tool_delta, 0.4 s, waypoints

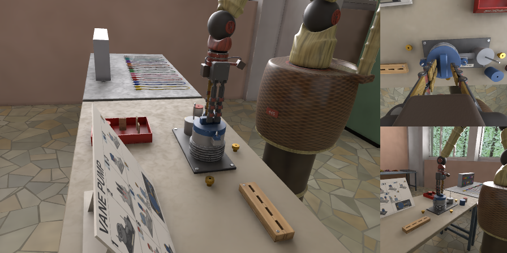R 95 346 842, -1 100 0, -28 0 96, 40. Base. Camera 515, 3 43 90, 100 -7 0

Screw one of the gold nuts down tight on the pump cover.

R515444468500500441503 B500500500
